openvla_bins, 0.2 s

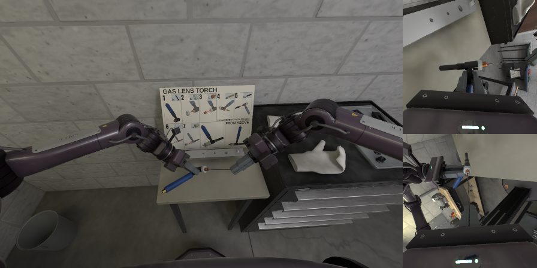R 107 112 503, -76 61 21, 63 63 46, 1. L -26 142 603, 70 59 41, 56 -9 -83, 13. Base. Camera 651, 0 -66 -75

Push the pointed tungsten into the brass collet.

127 129 128 128 128 128 1 128 128 128 128 128 128 1 128 128 128
